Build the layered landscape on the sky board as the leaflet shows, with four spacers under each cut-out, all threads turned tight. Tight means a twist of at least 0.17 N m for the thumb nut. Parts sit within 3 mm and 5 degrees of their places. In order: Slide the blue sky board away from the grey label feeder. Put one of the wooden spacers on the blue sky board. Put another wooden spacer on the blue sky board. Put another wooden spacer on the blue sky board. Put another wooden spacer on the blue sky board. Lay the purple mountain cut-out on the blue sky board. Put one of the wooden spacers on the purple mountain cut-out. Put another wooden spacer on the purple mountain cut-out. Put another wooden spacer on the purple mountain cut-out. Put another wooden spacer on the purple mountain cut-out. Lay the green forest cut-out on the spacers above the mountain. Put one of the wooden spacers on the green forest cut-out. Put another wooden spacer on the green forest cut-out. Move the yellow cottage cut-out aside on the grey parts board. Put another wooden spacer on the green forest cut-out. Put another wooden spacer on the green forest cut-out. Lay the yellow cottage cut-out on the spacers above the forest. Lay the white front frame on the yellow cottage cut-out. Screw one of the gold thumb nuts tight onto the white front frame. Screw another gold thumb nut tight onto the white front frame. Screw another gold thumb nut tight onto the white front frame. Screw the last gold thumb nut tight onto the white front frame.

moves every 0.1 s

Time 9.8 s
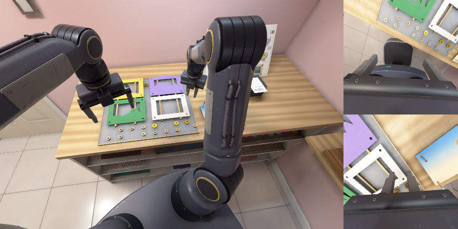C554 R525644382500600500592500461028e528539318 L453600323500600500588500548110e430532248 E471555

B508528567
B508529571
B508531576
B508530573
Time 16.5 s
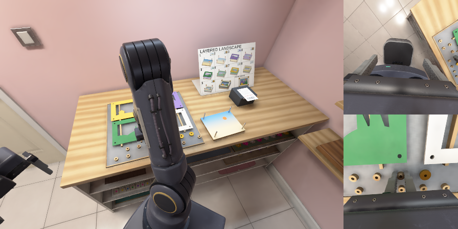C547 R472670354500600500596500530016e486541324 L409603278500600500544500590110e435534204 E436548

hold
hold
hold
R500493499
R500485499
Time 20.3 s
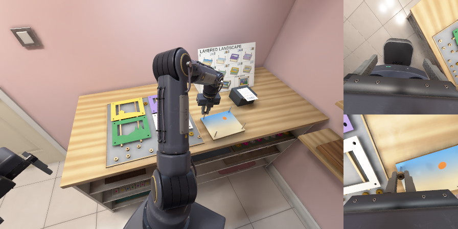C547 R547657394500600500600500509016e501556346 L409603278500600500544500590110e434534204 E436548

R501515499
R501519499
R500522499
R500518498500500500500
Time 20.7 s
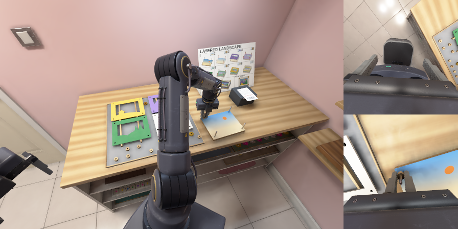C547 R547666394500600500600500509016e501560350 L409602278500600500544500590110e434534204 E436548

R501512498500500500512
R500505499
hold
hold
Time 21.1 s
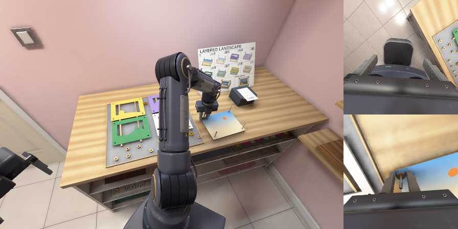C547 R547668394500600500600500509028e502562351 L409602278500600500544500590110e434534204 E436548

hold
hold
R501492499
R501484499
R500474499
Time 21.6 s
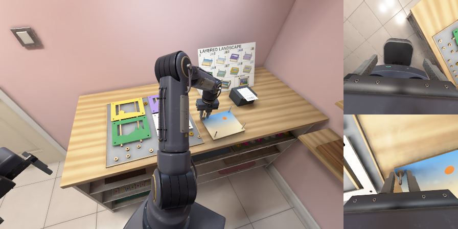C547 R547665394500600500600500509028e502560350 L409602278500600500544500590110e434534204 E436548

R499465498
R496460494
R490462489e495477476
R478475478e493474469
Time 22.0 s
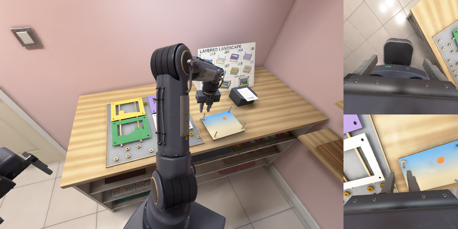C547 R544648391500600501600500509028e500551341 L409603278500600500544500590110e434534204 E436548

R466491468
R461497462
R461498462
R461499462
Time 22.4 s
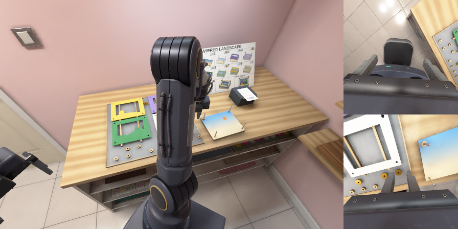C547 R527646376500600501600500509028e503539322 L409603278500600500544500590110e434534204 E436548

R460500461
R460501461
R462502464
R466508467
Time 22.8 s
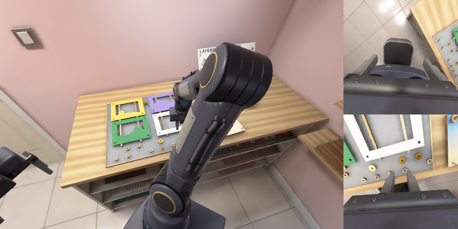C547 R509648360500600501600500509028e525536305 L409602278500600500544500590110e434534205 E436548

R470518471
R478527479
R487532487
R495526494
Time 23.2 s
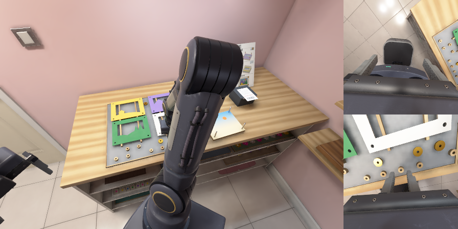C547 R502659353500600500600500509028e516535311 L409602278500600500544500590110e434534204 E436548

R499517498
R501508499
hold
hold
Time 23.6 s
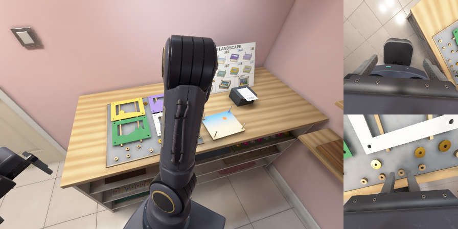C547 R502663353500600500600500509028e508536315 L409603278500600500544500590110e434534204 E436548

hold
R501502497
R502506496
R501511496
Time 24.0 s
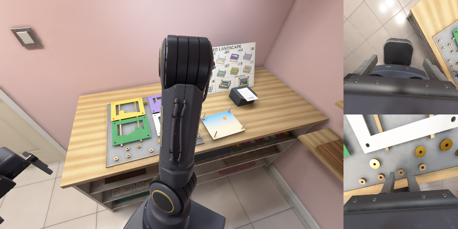C547 R502665352500600500600500509028e506536317 L409602278500600500544500590110e434534204 E436548

R501513497
R501511498
R501508499
R501504499
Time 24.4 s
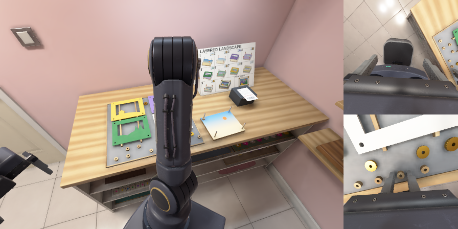C547 R502670351500600500600500509028e501539322 L409603278500600500544500590110e434534204 E436548

hold
hold
R500499499500500500472
hold
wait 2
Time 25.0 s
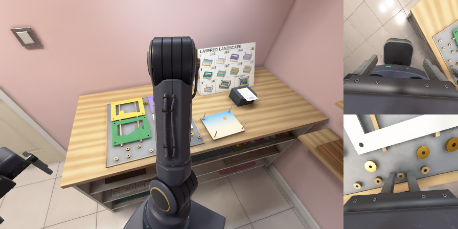C547 R502670351500600500600500509028e500539323 L409603278500600500544500590110e434534204 E436548

hold
hold
hold
hold
R500492499
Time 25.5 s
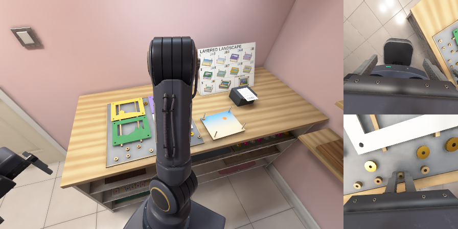C547 R502670351500600500600500509016e500539323 L409603278500600500544500590110e434534204 E436548

R500483499
R499471498500500501500
R501462498e565495460
R515459502500501500500e571503460
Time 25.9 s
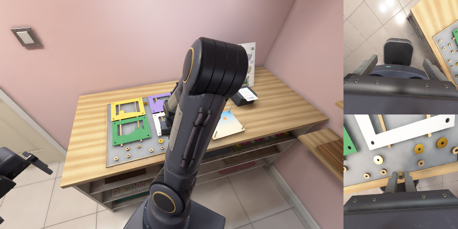C547 R502657351499600500600501509016e518536310 L409602278500600500544500590110e434534204 E436548

R530462507500503499500e555507463
R541473509500505499500
R550486510500507499500
R552495511500507500500
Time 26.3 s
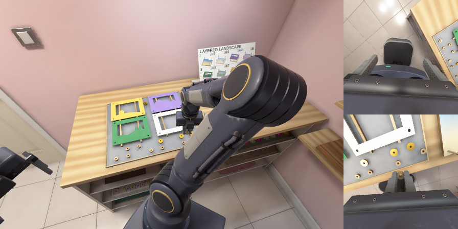C547 R521647356499600500600501501016e535538297 L409602278500600500544500590110e434534205 E436548

R554498512500506500500e504502502
R555499512500506499500e506504506
R554499512500506499500e510506507
R550499511500506499500e515509506
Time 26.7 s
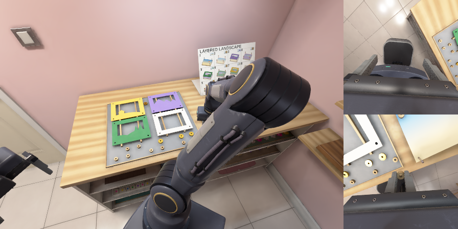C547 R542647360499600500600501493016e538540299 L409602278500600500544500590110e434534204 E436548

R546499509500505499500e519510505
R534499507501504499500e516509503
R521499504e510506502
R510499501500501500500e504503501
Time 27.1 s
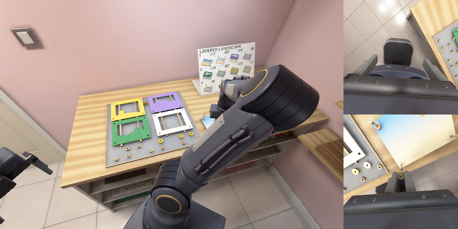C547 R557647364500600500599500487016e545544300 L409603278500600500544500590110e434534204 E436548

R503499500e501501501
hold
hold
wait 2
R499504498
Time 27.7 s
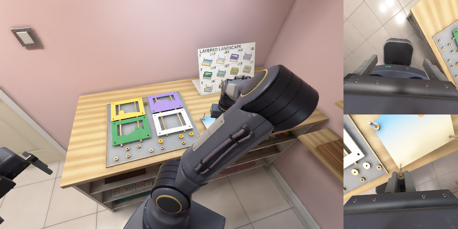C547 R558647364499600500599501487016e545544301 L409602278500600500544500590110e434534204 E436548

R499510497
R499514497501500499500
R499514497
R500513497
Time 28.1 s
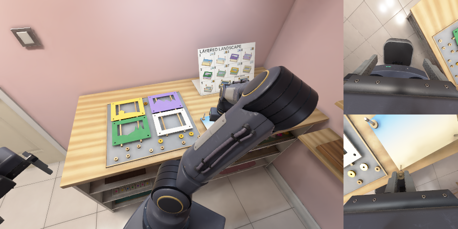C547 R557653363500600500599500487016e547546302 L409602278500600500544500590110e434534204 E436548

R500512498
R500514499
R500516499
R500519500
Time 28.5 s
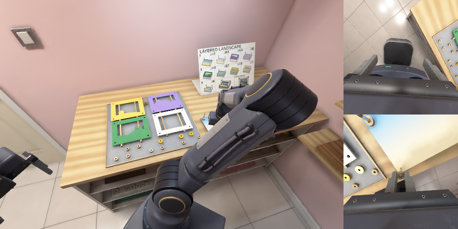C547 R557658363500600500599500487016e550549304 L409602278500600500544500590110e434534204 E436548

R500522499
R500518499
R500511499500500500512
R499505499
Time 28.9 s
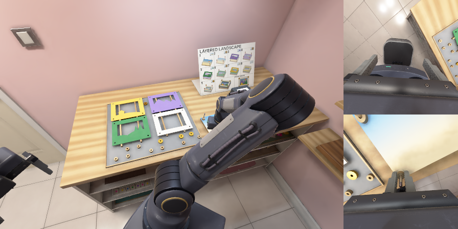C547 R557667363500600500599500487016e554553307 L409602278500600500544500590110e434534204 E436548

hold
hold
R500499499
hold
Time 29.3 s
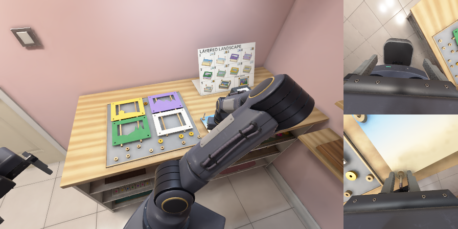C547 R557668363500600500599500487028e555553308 L409602278500600500544500590110e434534204 E436548

hold
hold
R500494499
R500486499
R500476499
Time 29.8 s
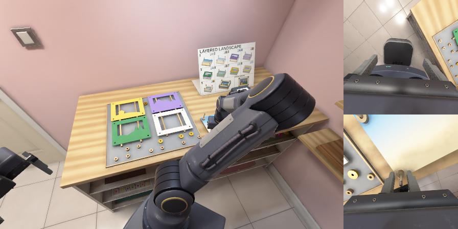C547 R557665363500600500599500487028e553552306 L409602278500600500544500590110e434534204 E436548

R500468499
R499463499
R494461498
R477473495500498500500
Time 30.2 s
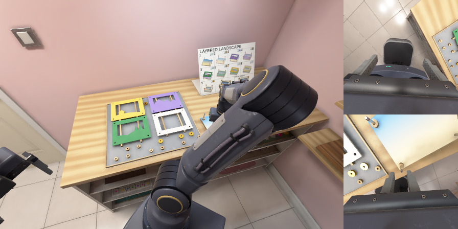C547 R556650363500600500599500487028e544544301 L409602278500600500544500590110e434534204 E436548

R460487492500497500500
R452495490500496500500
R451499489500496500500e483492495
R452501489500496501500
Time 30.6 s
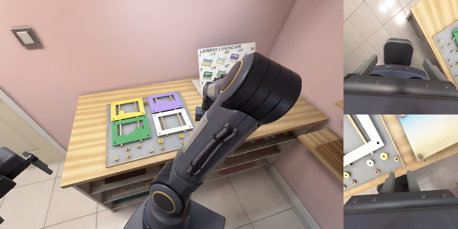C547 R537647359501600501600499492028e534538299 L409603278500600500544500590110e434534204 E436548

R453504489500495501500
R459512491500496500500
R466521492500497500500
R478525495500498501500
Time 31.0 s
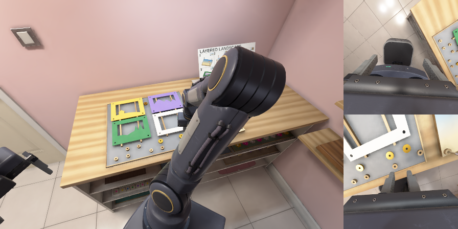C547 R521651356501600500600499498028e527536303 L409602278500600500544500590110e434534204 E436548

R487525496
R493521498
R498516500
R501511500
